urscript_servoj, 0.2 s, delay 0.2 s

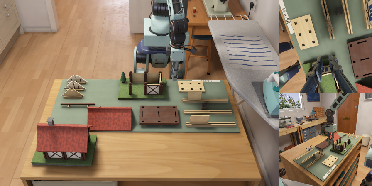R joints 8 20 18 119 -8 42 -75, 439 56 144, 1 1 -100, 100 1 1, 20. Torso joints 436. Base. Camera 1638 -92 1069, -75 -2 -66, -2 100 0
servoj([0.1329, 0.3449, 0.3077, 2.0707, -0.1455, 0.7391, -1.3170])
rq_move(218)
set_torso([0.436])
set_base([0.000, 0.000, 0.0000])

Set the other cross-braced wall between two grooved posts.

servoj([-0.0601, 0.5017, 0.3114, 1.8820, -0.2025, 0.7733, -1.1033])
